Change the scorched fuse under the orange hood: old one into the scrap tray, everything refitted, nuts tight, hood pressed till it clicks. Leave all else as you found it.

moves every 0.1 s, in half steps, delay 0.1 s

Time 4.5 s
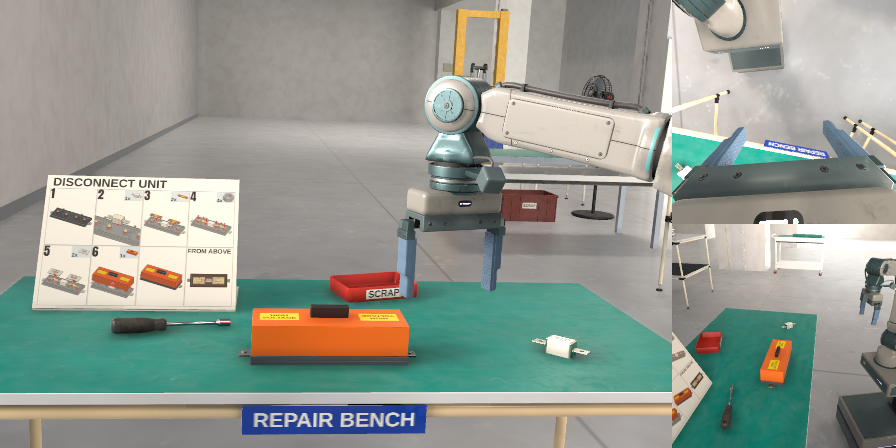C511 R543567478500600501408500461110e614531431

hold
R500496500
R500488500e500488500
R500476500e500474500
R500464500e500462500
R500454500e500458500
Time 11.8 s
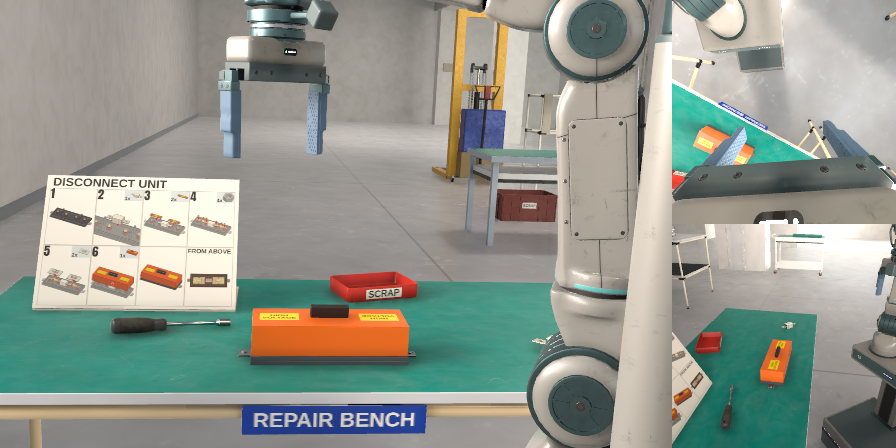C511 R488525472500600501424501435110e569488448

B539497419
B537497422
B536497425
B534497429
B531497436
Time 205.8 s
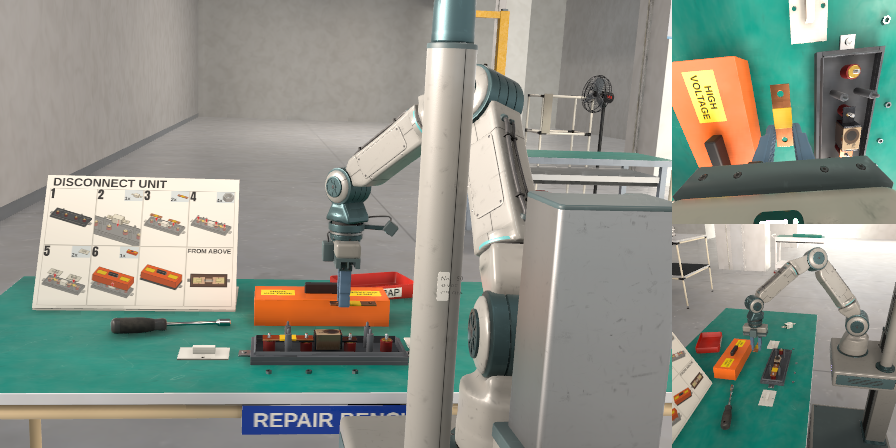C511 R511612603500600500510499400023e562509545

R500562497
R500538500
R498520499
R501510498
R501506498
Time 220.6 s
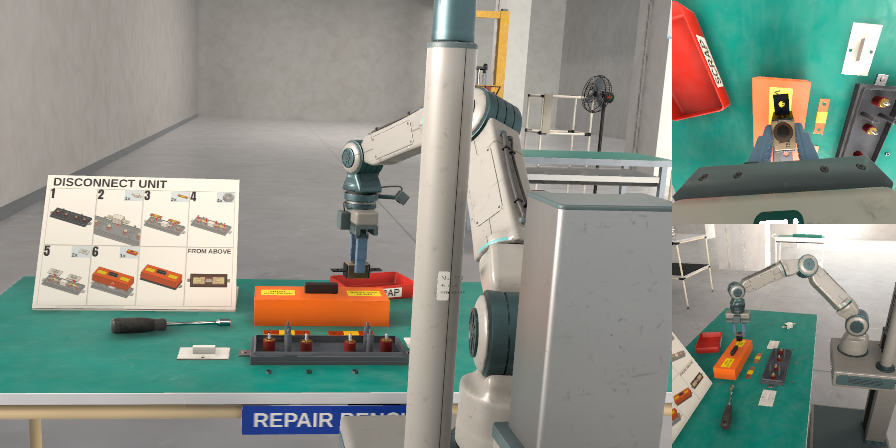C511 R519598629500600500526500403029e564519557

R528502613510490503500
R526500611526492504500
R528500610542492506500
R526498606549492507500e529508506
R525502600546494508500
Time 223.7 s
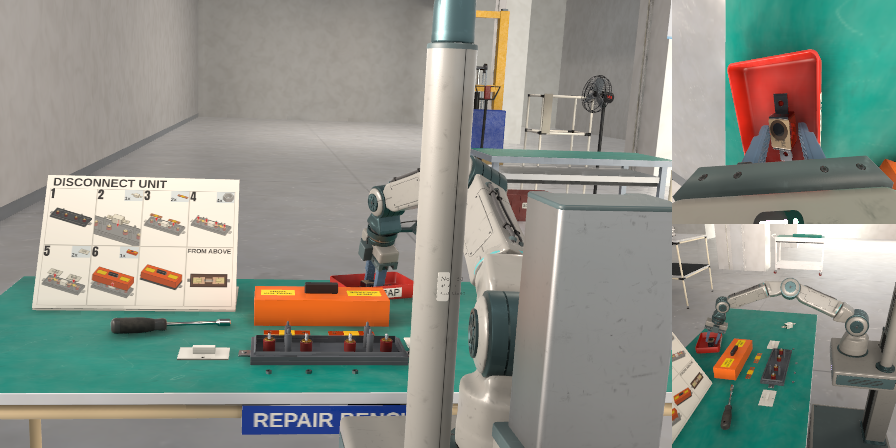C511 R529620675493593536537536414040e565547574

R500476500503498500500
R506462492500498500506
R518458481493504499500
R537468463480512499500
R555484442466518497500
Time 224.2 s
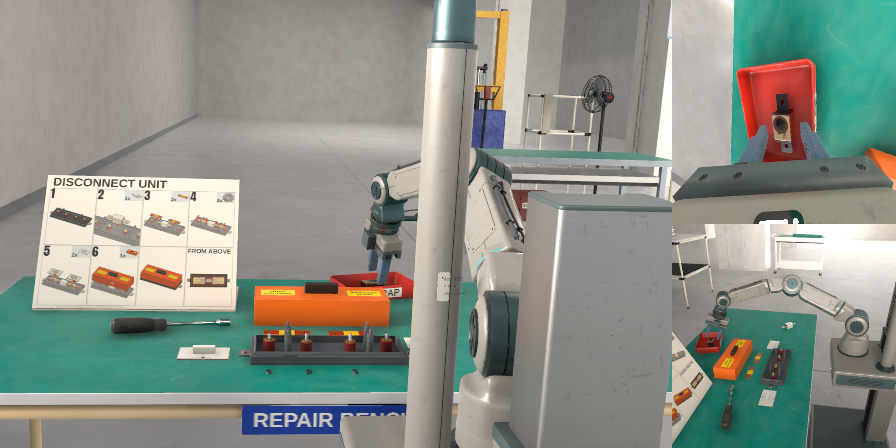C511 R532612673493594533535533413046e566543573

R572494427459524496500
R577498421454526495500
R577500418463528497500
R579500420479528498500
R580498418491528498500
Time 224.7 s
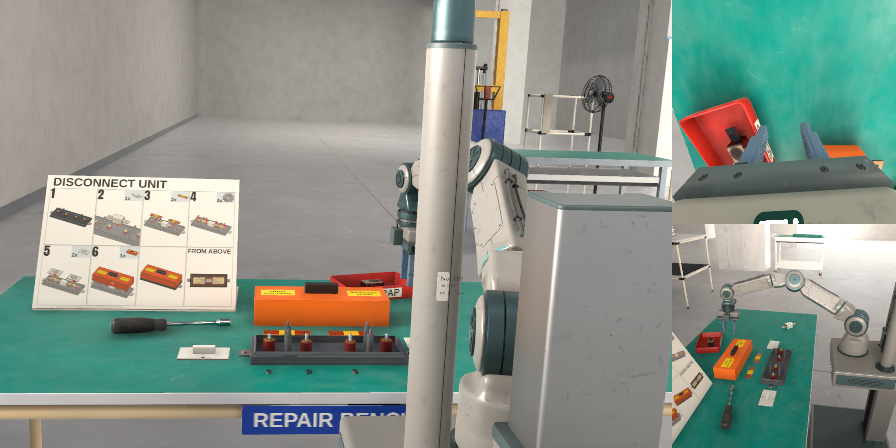C511 R550611654500600502514502401046e573539570

R577498418497528500500
R579500420499528502500
R579498420499528502500e550438438
R577498421498528499500e543446437
R574500421498526499500e532450438
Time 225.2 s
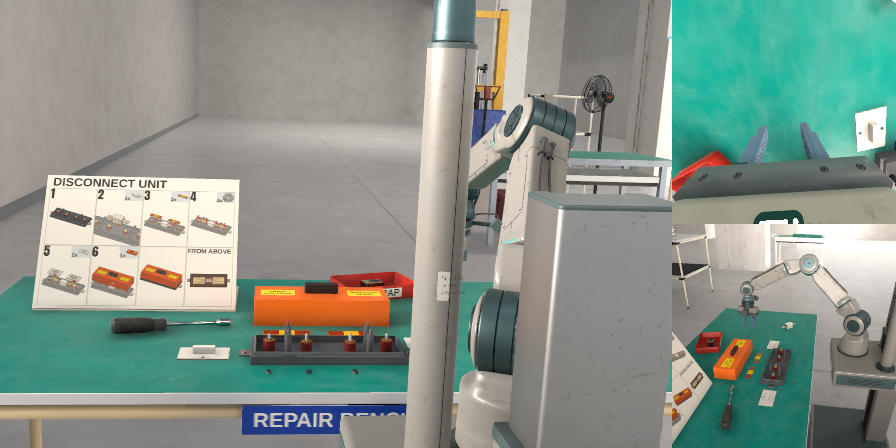C511 R571611632500600500489500401046e587520555

R576500420498526499500
R579498420500528500500
R577498421499528502500
R577498421499528502500
R577500421498526499500
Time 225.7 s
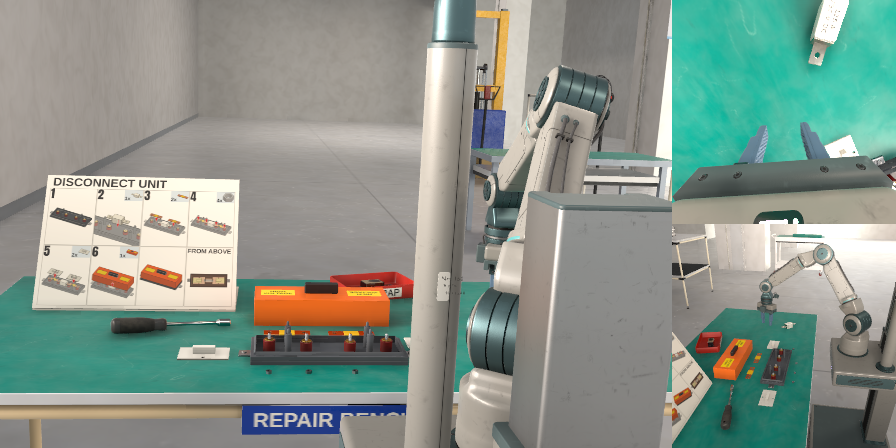C511 R591611612500600500465500406046e594508538

R577500421498526499500
R576500423498526499500
R573500426499526502500
R561498437500522500500
R547498451500518500500
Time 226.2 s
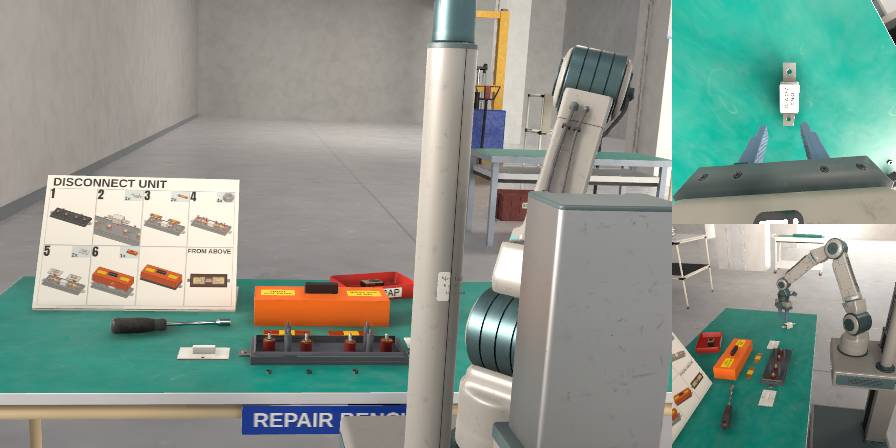C511 R610611591500600500444500417046e596500524

R529502469498510499500
R512508486
R501512498
R499508502
R500504500
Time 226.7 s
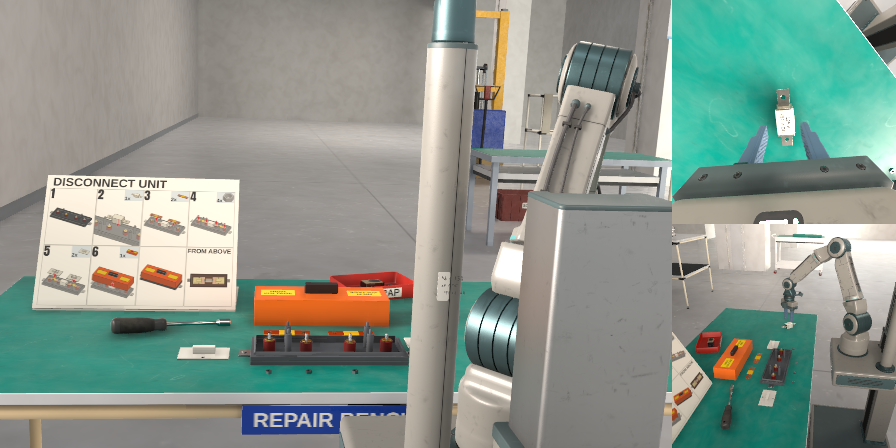C511 R615613586500600500439500421046e597499520

hold
R500500500
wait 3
R498518499
R498534499
R498542499
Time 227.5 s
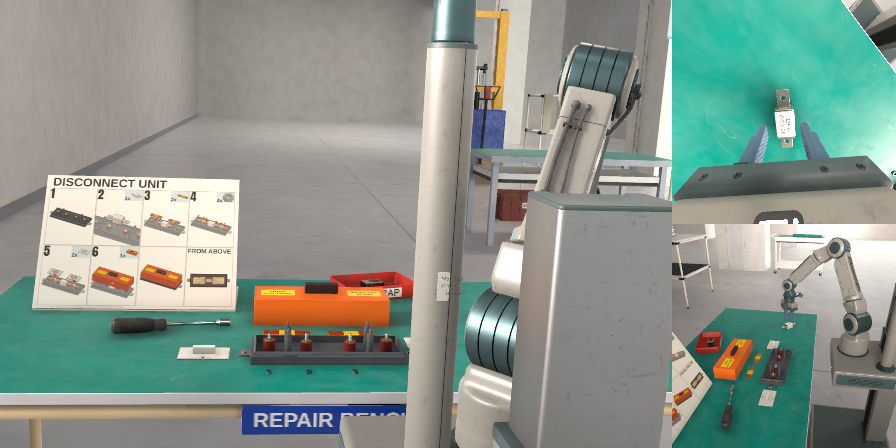C511 R615615586500600500439500421046e597500521

R498536499
R500526497
R501516498
R500508500
hold
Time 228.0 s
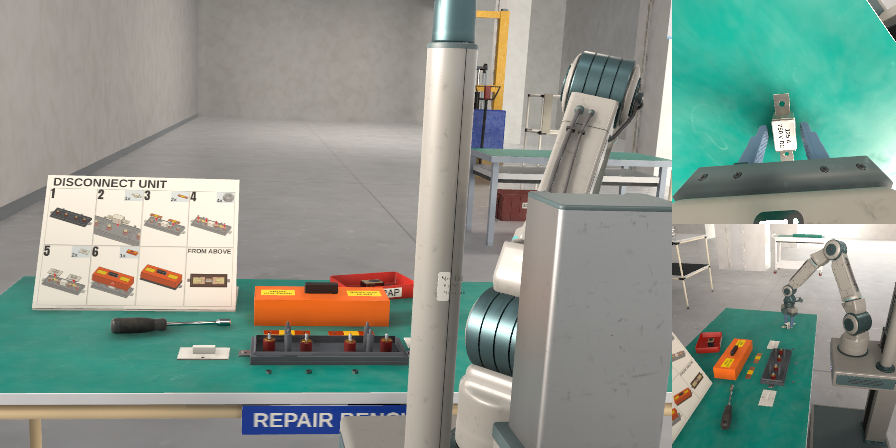C511 R615622586500600500439500421046e600502525

hold
R500500500502500501460
R500500500502500501460
R501500498500500500465
hold
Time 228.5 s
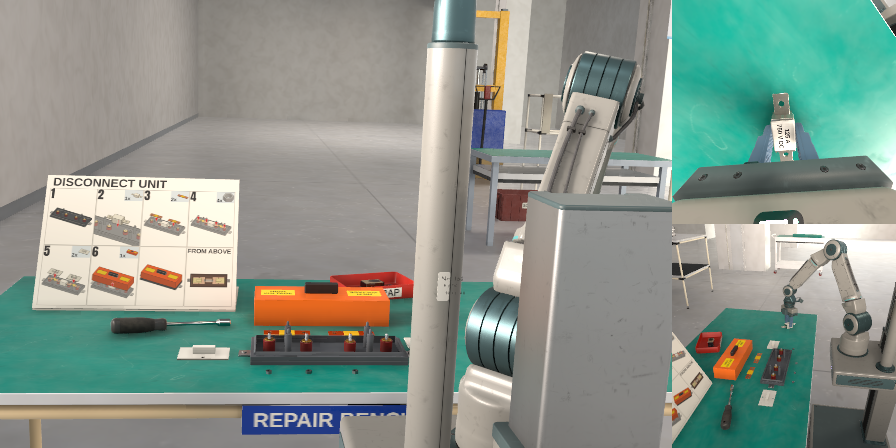C511 R615622586500600500439500421029e600502525

hold
hold
R500500500
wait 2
R500494500
R500486500
R500464500
R497444500
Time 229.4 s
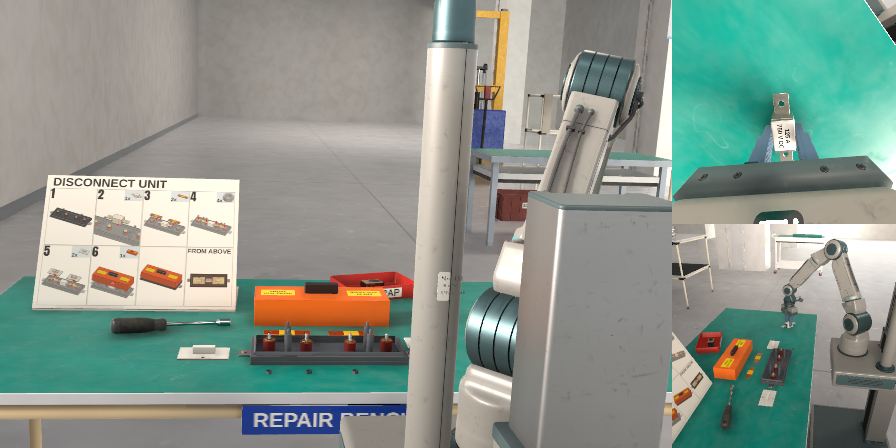C511 R615621586500600500439500421029e600502524

R484422500500498500500
R464416496499494502500
R431440491499486502500
R404474489500480500500
R390494488500478500500
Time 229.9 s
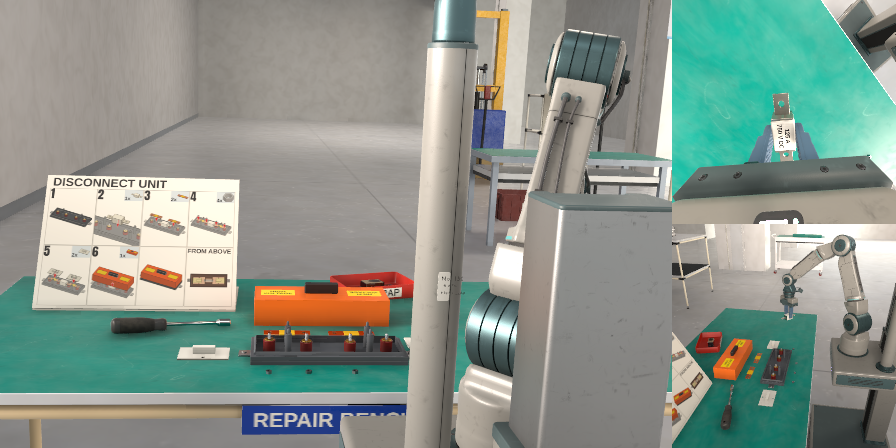C511 R605604584500600500444500417029e591495515

R385498487500478500500
R385498487500478500500
R387498488500478500500
R387498488499478502500
R387500485499478502500
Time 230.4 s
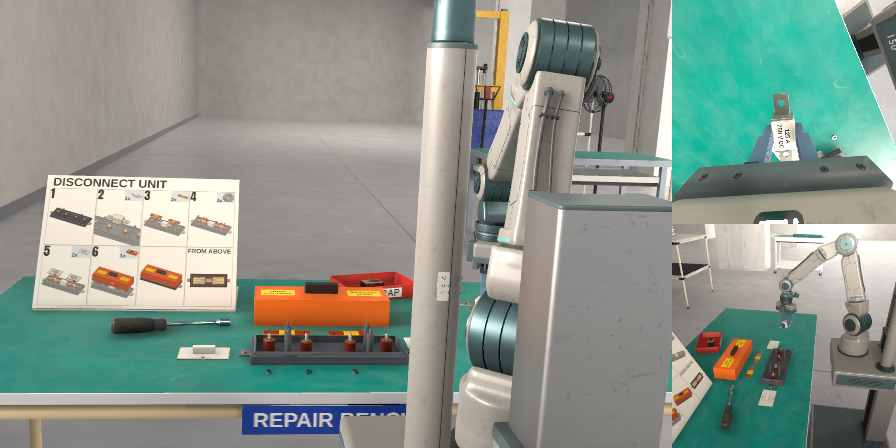C511 R575604581501600500462500407029e580492512

R388500487500478503500e483500504
R388500487502478501500
R388498487500478500500
R385498487499478502500
R385498487499478502500
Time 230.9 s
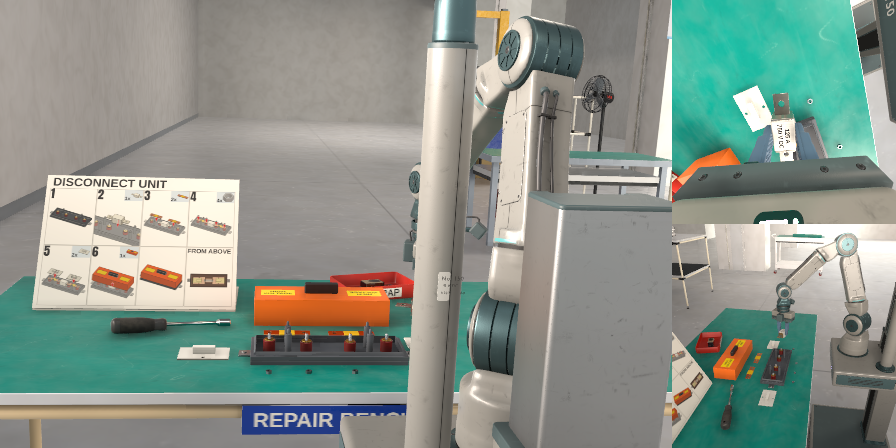C511 R546604578500600500481500402029e574492513

R390500488500478500500
R388500487500478500500
R388500487502478501500
R395508487500478503500
R407520489499482502500
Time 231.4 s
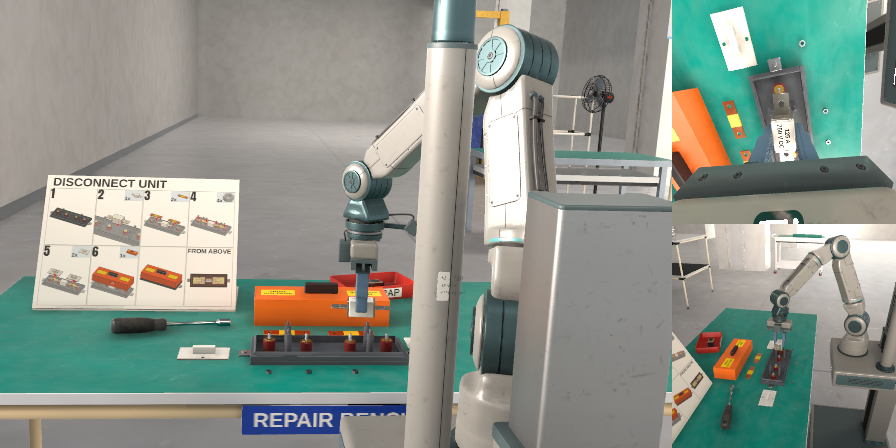C511 R516604575500600500501500400029e568495522

R440532494500488500500
R470540495
R491532498
R499518502
R502508501
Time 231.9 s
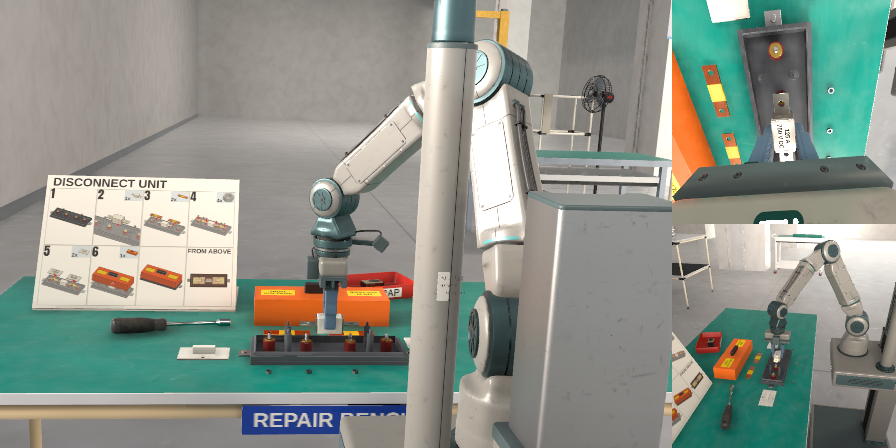C511 R505612574500600500509500400029e562500532

R501504498
hold
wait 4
R500502500500498500500
R500508500
R500516500
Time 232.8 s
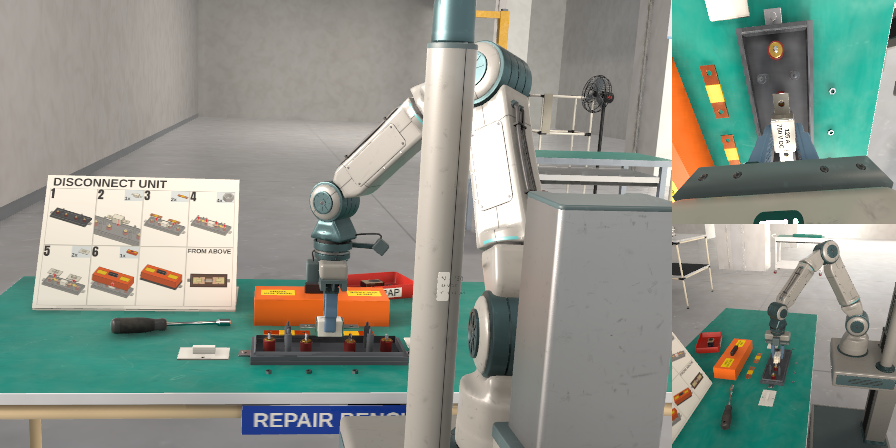C511 R505613574500600500509500400029e561500533

R500520500
R500520500
R500516500
R500510500e504508514
R500506500e504506511
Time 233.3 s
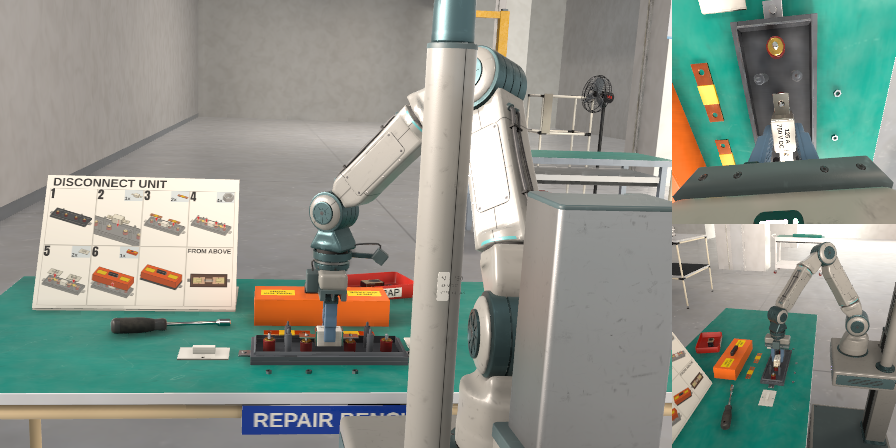C511 R505618574500600500510500400029e560502536

R502504501e500504506
hold
hold
hold
R500500500500500500513
hold
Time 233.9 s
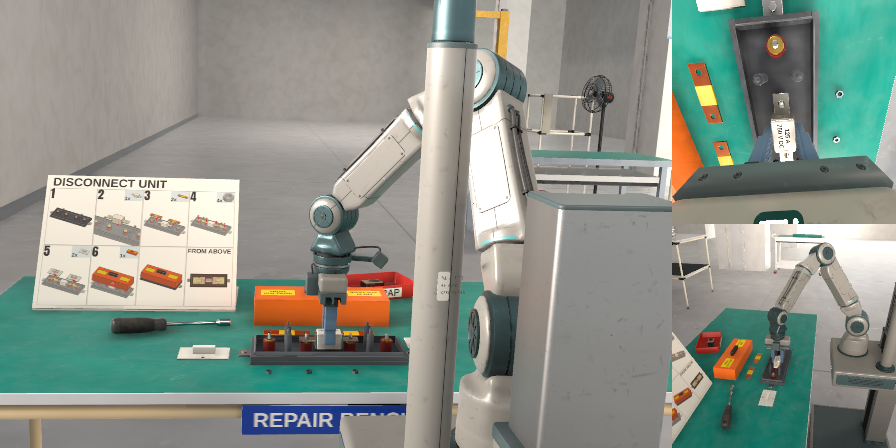C511 R505619574500600500510500400029e561503537

hold
hold
R500488500
R500468500
R497452503500500500490
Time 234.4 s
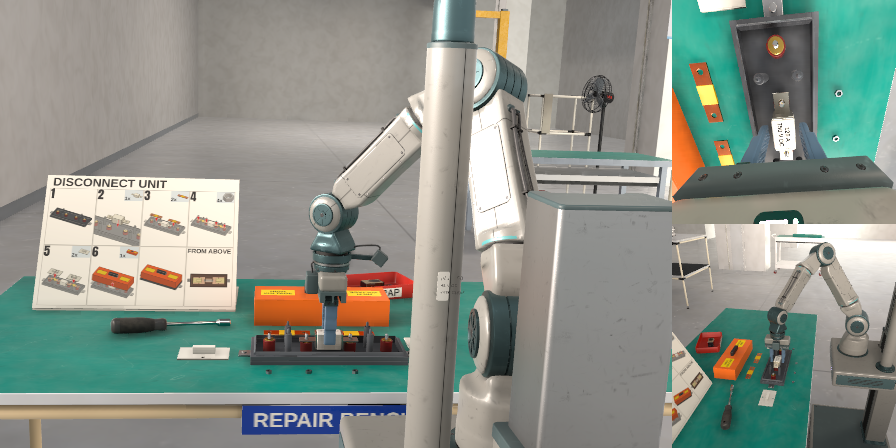C511 R505617574500600500510500400042e561503537

R494448508
R478458523
R457474545
R440488562
R433496569
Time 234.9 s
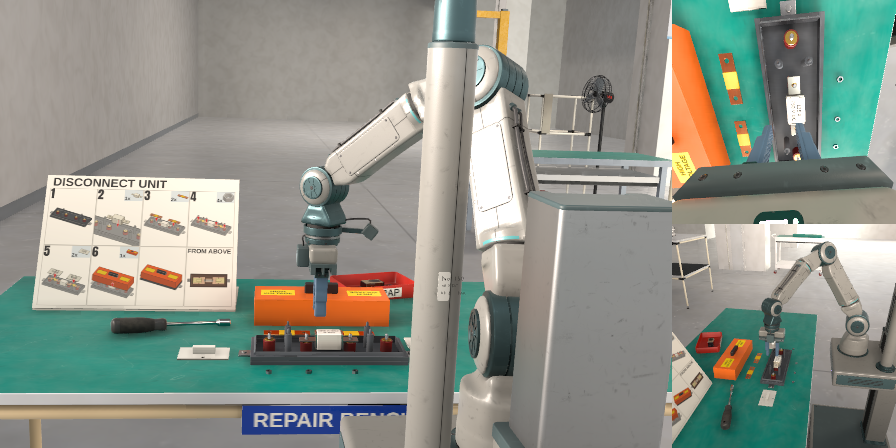C511 R499607580500600500510500400032e561502536

R432500571
R432504571
R440518565
R454540548
R474552528
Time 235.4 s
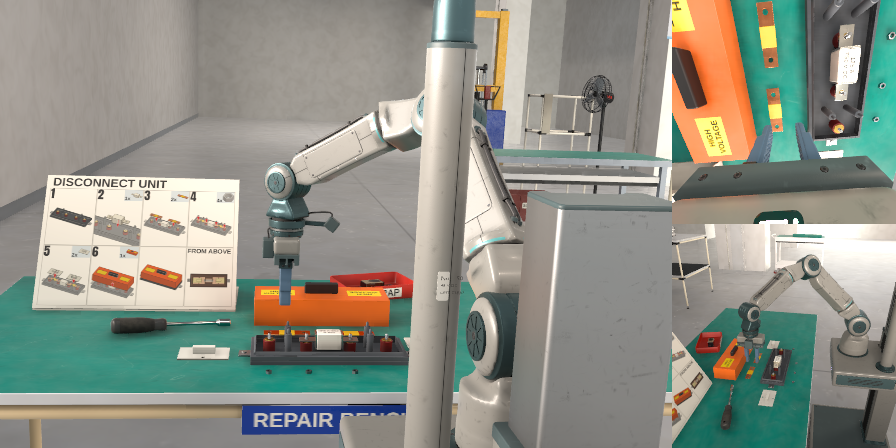C511 R482609598500600500510500400032e549515551

R488550511
R497536503
R502524501
R500512500
R501506498
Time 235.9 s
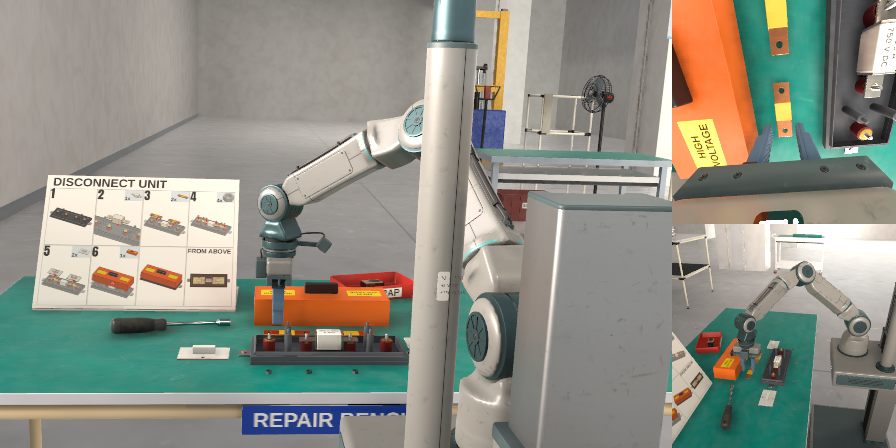C511 R480619601500600500510500400032e545522556

hold
R500502500
hold
hold
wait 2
R500516500
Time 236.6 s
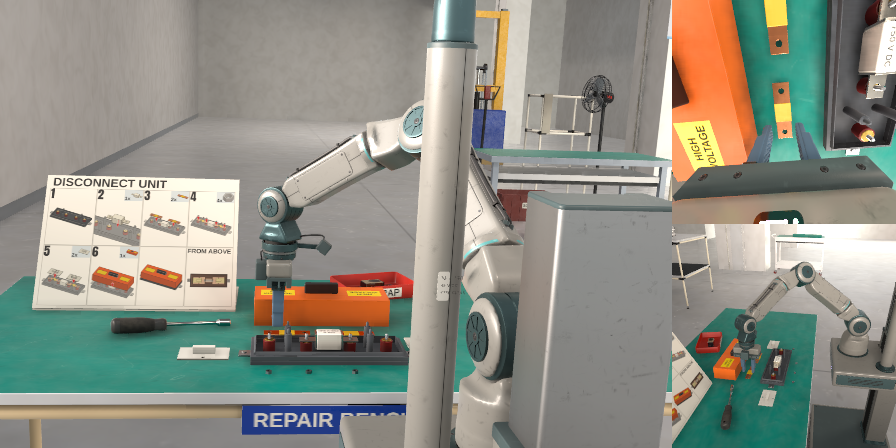C511 R480620600500600500510500400032e545523556

R498532499
R498530499
R500516500
R503506500
R500504500
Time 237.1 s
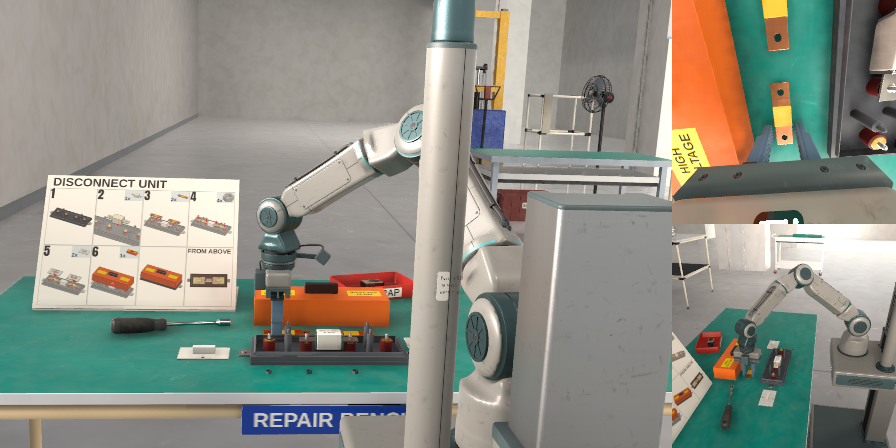C511 R479625600500600500510500400032e544525558

R500502500
R500500500500500500468
hold
hold
hold
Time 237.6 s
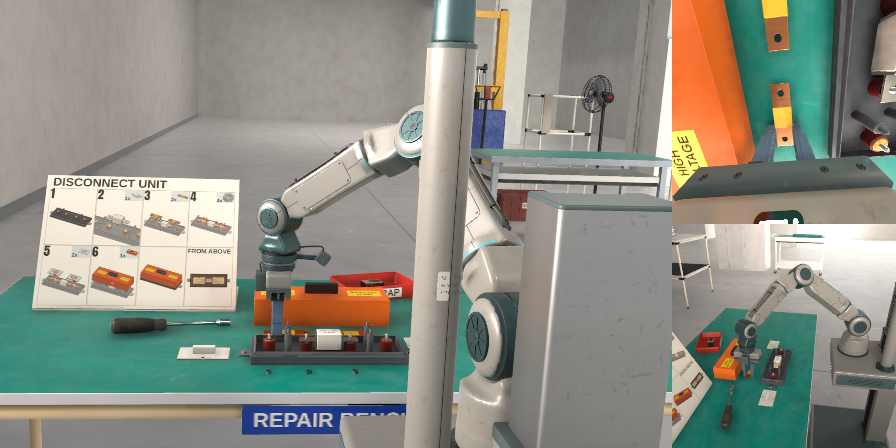C511 R479625600500600500510500400023e544525558

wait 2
R500498500
R500490500
R500468500
R500444500
R500418500
R501404493
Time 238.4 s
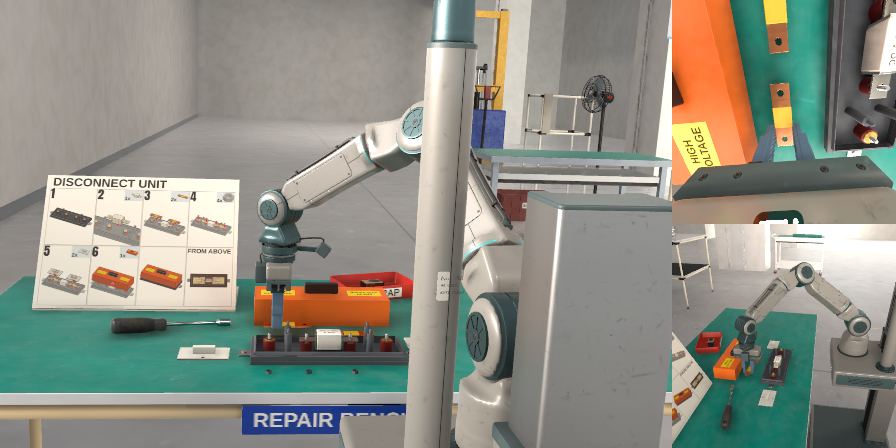C511 R479619600500600500510500400023e545522556

R503414466e523458464
R507438433
R509468408
R509490397
R509516403
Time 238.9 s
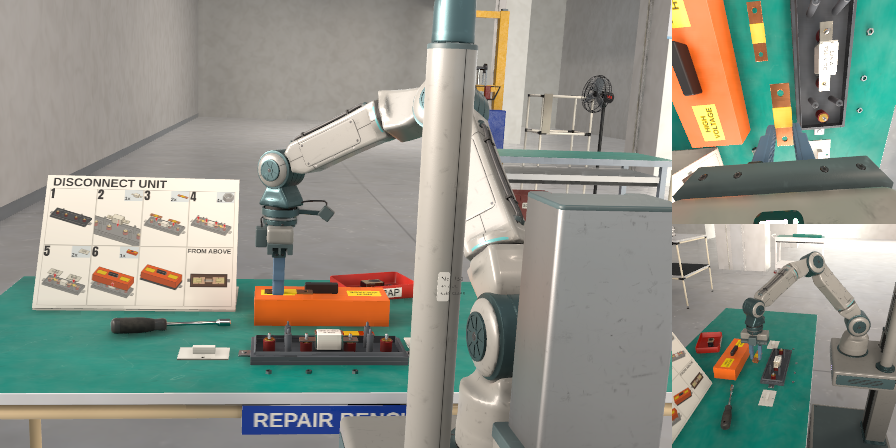C511 R480601588500600501510501400023e550510545

R508532420
R506542450
R504544480
R501534496
R500520500
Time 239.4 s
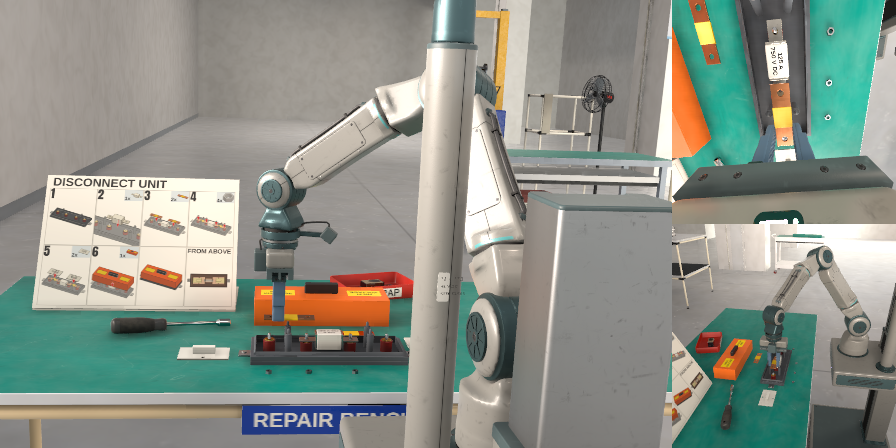C511 R482609571500600500509500400023e550506539

R500508500
R502504501
hold
R500500500
hold
